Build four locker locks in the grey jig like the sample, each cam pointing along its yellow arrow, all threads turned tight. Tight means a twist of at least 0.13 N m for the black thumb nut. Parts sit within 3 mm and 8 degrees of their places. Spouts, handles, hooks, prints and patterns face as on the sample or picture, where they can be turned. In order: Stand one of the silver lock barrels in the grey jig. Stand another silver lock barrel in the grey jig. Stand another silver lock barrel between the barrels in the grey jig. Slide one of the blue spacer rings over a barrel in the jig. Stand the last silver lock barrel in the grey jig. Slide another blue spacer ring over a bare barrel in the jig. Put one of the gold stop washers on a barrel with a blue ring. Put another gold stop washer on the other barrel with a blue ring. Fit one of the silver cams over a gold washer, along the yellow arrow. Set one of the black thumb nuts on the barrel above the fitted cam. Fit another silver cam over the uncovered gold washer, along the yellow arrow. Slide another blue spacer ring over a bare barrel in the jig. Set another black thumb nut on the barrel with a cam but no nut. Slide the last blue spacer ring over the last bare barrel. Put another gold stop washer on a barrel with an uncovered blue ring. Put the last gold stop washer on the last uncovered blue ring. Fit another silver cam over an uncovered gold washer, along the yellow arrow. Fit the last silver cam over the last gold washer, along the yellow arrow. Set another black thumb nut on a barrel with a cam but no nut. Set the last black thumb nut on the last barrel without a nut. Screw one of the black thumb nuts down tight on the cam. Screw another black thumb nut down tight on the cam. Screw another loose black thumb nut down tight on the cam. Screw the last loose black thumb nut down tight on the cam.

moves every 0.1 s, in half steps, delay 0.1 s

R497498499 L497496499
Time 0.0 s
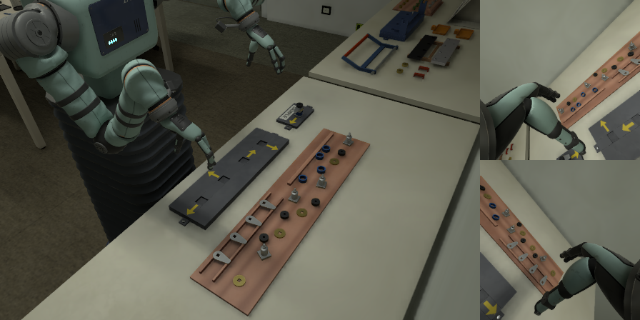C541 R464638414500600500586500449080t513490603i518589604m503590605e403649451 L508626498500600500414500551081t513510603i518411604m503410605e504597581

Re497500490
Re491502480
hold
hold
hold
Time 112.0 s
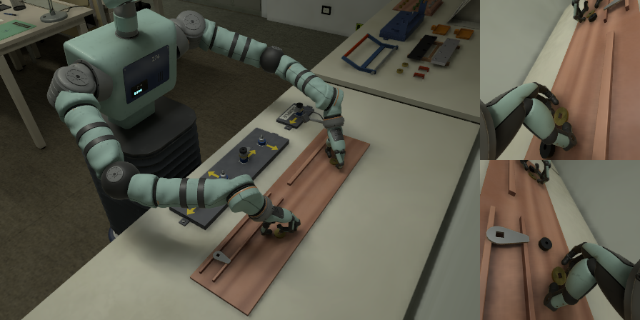C541 R515699406500600501599500510025t513513590i513566591m505536562e419651411 L562699475500600500471500596025t513487591i514435591m505463562e517649559

Rt501505500i501495500 Lt500495500i500505500
Rt501504500 Li500505500
Ri501495500 Li500505500
Rt500502500i500495500 Li500505500
Ri500495500 Li501505500
Rt500502500i500495500 Lt501497500i501505500
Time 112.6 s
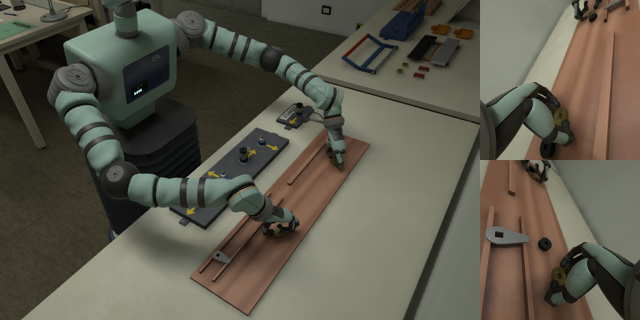C541 R515699406500600501599500510016t514518590i514558591m505536562e419651411 L562699475500600500471500596016t513482591i514442591m505463562e517649559

Rt501503500i501495500 Lt501496500i501505500
Rt501500500i500499500 Lt500500499i500501500
Rt500503499i500498499m500500499 Lt500497498i500503498m500500499
Rt500505498i501495497m500500497 Lt500495498i501505497m500500497
Rt500506498i501494497 Lt500494498i501506497
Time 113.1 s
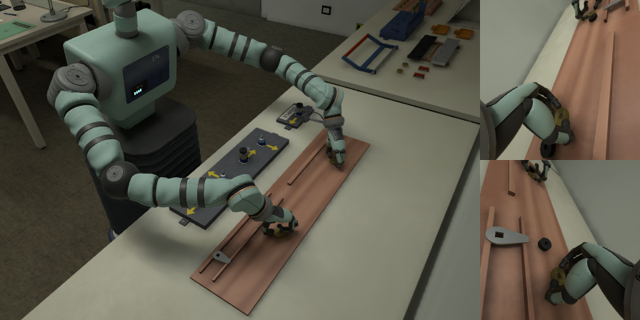C541 R515699406500600500599500510015t514519591i514556592m505536562e419651411 L562699475500600500471500596015t514481591i514444592m505463562e517649559

Rt500506498i501492497m500500497 Lt500494498i501508497m500500497
R497490502m500500497 L498490501m500500497
R497480502 L498480501
R497464502m500500497 L497464502
R496452505 L493452504m500500497
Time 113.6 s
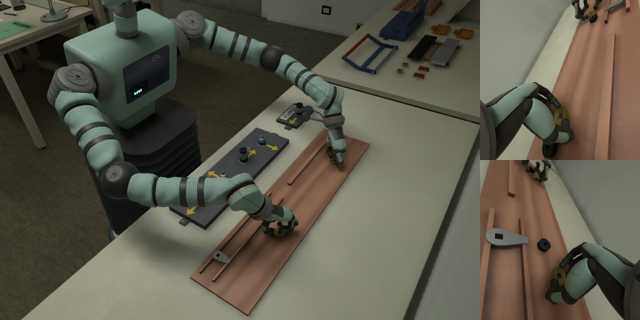C541 R514697406500600500599500510014t514519591i514557592m505537557e418649410 L562697475500600500471500596015t514481591i514444592m505463557e518648560

R485442518 L480442509
R474438534m500500498 L463440517
R458450555 L441448525m500500498
R446464571 L422462534
R441480578m500501499 L414480539
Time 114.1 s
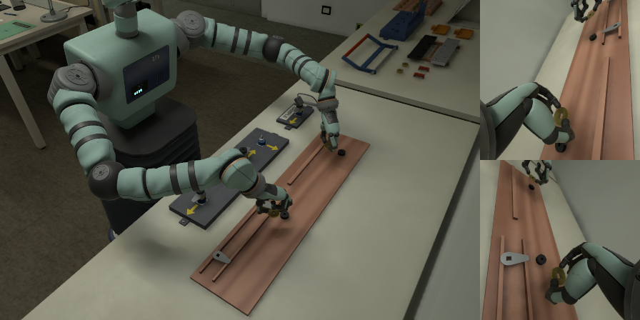C541 R508683415500600500599500510014t514519591i514557592m505537554e410645404 L552683479500600500471500596015t514481591i514444592m505463554e520642572

R440492579 L410492541
R438498580 L409498539
R439498582 L409498539501502502500
R439500582 L409498539
R440500579 L409500539
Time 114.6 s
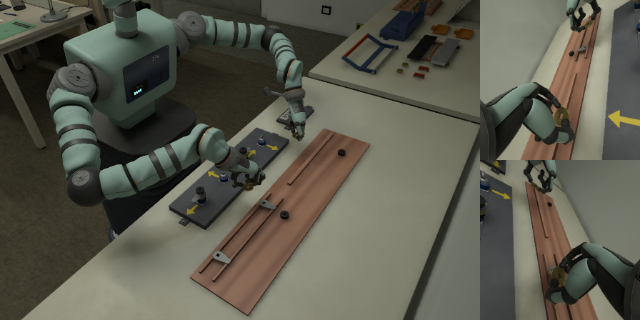C541 R491682437501600500600500510015t514519591i514557592m505538553e402647401 L528682490501600500472500596015t514481591i514444592m505463553e517640587

R444500574 L417502537
R449502567501498502500 L426504532
R458504555 L439504526
R467504542 L454504520501502502500
R479508528 L469508511
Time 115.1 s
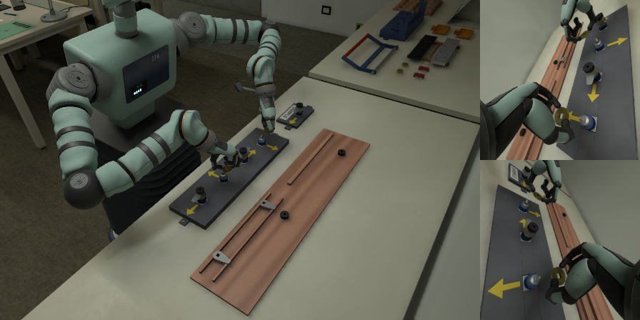C541 R478683455500600500599500511015t514519591i514557592m505538553e401650402 L509683498500600500472500596015t514481591i514444592m505463553e515639594

R489510513 L484510505
R496506505
hold
L498498501
hold
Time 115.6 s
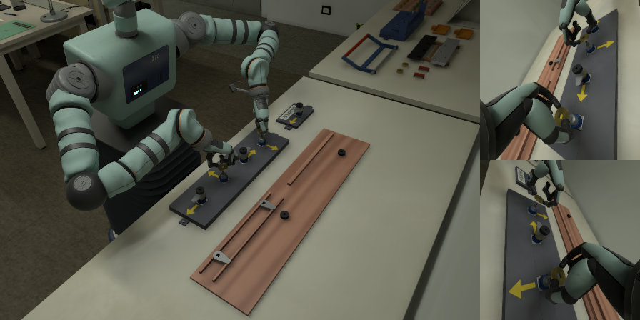C541 R476685458500600500599500511015t514519591i514557592m505538553e401651402 L506685499500600500473500596015t514481591i514444592m505463553e514640594

hold
R497500499500498500500 L497500499500502500500
R497502499 L497502499
R497504499501496502500t499506497 L497504499500504500500
R497504499 L497504499501506502500
R497502499503496501500 L498502501
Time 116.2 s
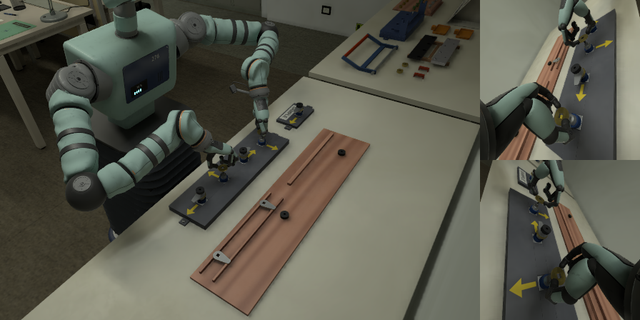C541 R476686457499600501599501513015t514520591i514557592m505538553e401651402 L506686499499600501475499597015t514481591i514444592m505463553e514641594

R497500499 L498502501
R497500499 L497502499
R497502499 L497502499
R498506501 L498504501
R498508501 L498506501t499494497m500499499
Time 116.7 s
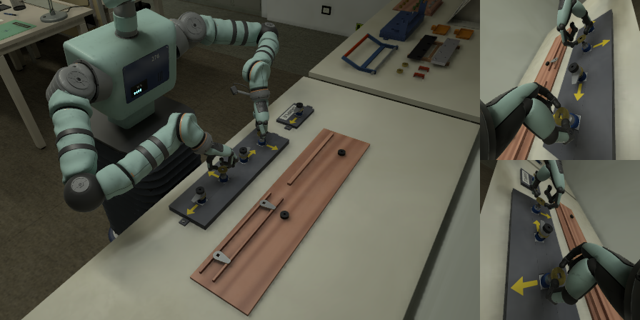C541 R476687457499600502599501514015t514520591i514557592m505538553e400652402 L506688499499600501476499597015t514481591i514444592m505463553e514642594

R498510501 L498510501
R498512501 L498512501
R498510501 L498510501
R498504501t499505498i501494498 L497506499t499496498i501506498
R498500501t500502499i501498499 Lt500498499i501502499
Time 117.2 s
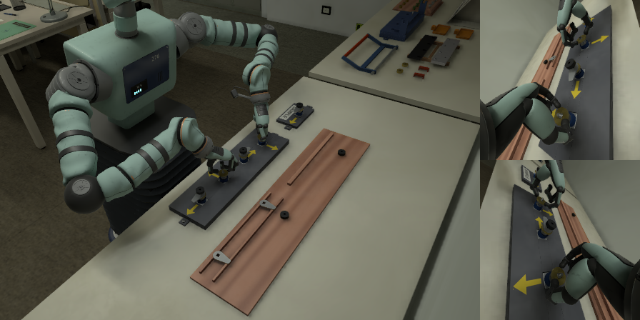C541 R476691457498600502599501514015t513520591i514557592m505538553e399654403 L506691499499600501476499597015t513480591i514443592m505462552e513644594

Rt500499500i500501500 L498498501t500501500i500499500
Rt500498500 Lt500502500
Rt500497500i499502500 Lt500503500i499498500
Rt500495500i499506500m500499502 Lt500504500i499494500m500501502
Rt500497500m500500505 Li499494500m500501505
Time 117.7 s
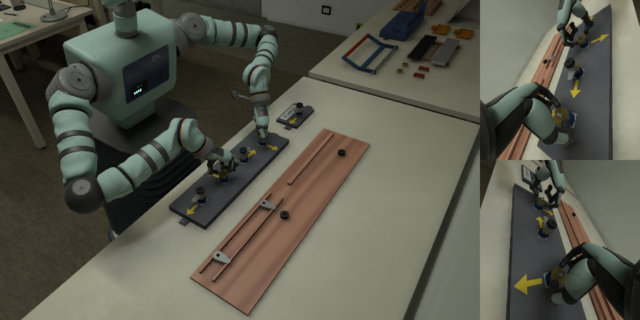C541 R476691457499600502599501514018t513517591i514558592m505538553e399654403 L506691499499600501476499597018t513483591i514442592m505462552e513644594

Rm500499506 Lm500501507
Rt500500499i500502499m500499506 Lt500501499m500501506
Rm500500504 Lm500500505
Rm500500503 Li500500499
hold
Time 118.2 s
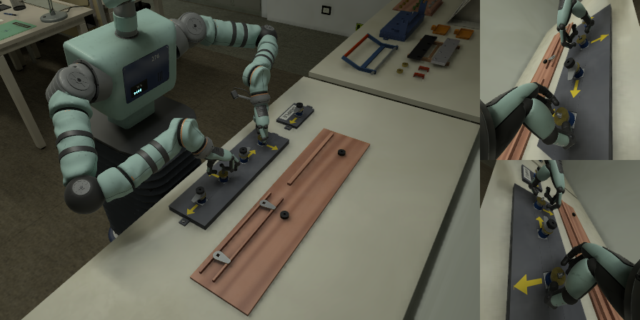C541 R476691457499600502599501514022t513515590i513564591m505536561e399654403 L506691499499600501476499597022t513485590i513436592m505464561e513644594

Lm500500501
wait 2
R497484499 L498484501
R499470498 L497470499
R498462489500504500500 L497462490500502500500
R498460476500510500500t500501500i500498500 L498458476500504500500t500498500i500501500
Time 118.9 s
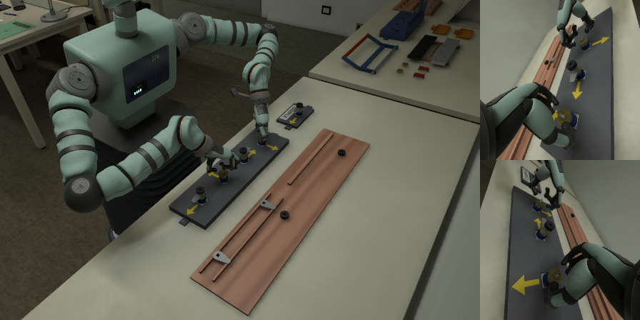C541 R476687457499600502599501514022t513515590i513564591m505536562e399651402 L505687499499600501476499597022t513485590i513437591m505464562e515642593

R499466454500520500500t500502500 L498464457500508500500i500502500
R499474436500534500500t500501500 L498474441500512500500i500501500
R499484427498548501500t500502500i500498500 L496484430499518498500i500502500
R499492422498560501500t501500500i500500501 L495490424499522498500i500500501
R499496422499568498500i500501500 L495494424500524500500
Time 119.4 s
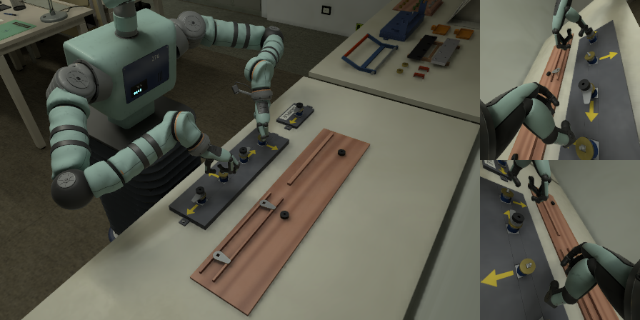C541 R476681441499600502598502482019t513517590i514561591m505536562e395644398 L505681484499600501488499599020t513483590i514438591m505464562e519642576

R499496422499572498500i500501500 L495494424497526499500i500499500
R499496422497574499500 L496496426497528499500
R499496422496576500500 L498496425497528499500
R500498421498576501500 L498496425497526499500
R500498421498574501500 L498498425499526498500
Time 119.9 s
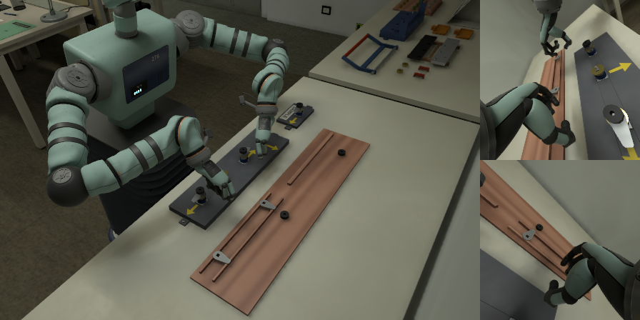C541 R476681419500600502564501423020t514517590i514562592m505536562e397641397 L505680462499600501514499599020t513483590i514438591m505464562e519644554

R499496422498574501500 L496498426499526498500
R500498424498574501500 L496498426497526499500
R502500427498574501500 L498502429497528499500
R500504433497574502500 L498504437499526498500
R498506448497562502500 L498506453499522498500
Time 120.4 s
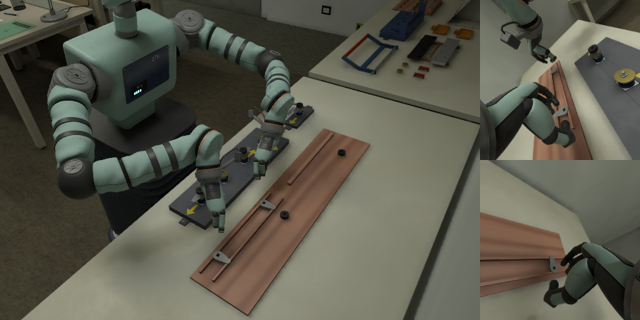C541 R477681397501600501498501400020t514517590i514562592m505536562e406635399 L505681441499600501539500592020t513483590i514438591m505464562e512644532

R499508466498548501500e537474511 L499508466497518499500
R500510477500542500500e546424512 L498510473497514499500
R501512478500542500500e560390523 L499512478499514498500
R498512476498542501500e562406535 L499514482499514498500
R496510481498532501500e550448534 L499514491499510498500
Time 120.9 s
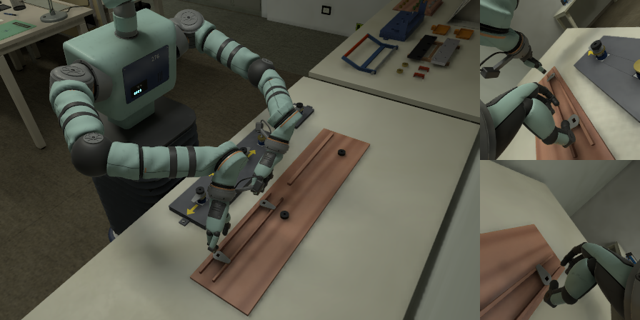C541 R477685387500600501453501412020t514517590i514562592m505536562e419615404 L504685432500600501554500584020t513483590i514438591m505464562e505643520

R498506492500518500500e535478524 L498510497497506499500
R497502499500508500500t499500500e520494514
L498498504500502500500
hold
hold
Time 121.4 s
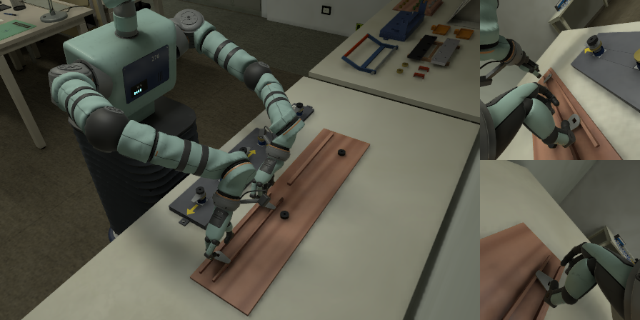C541 R477687385500600500442500419020t513517590i514562592m505536562e423611407 L504687430500600500558500581020t513483590i514438591m505464562e503644519

hold
hold
L499496503
L500496504
R499496503
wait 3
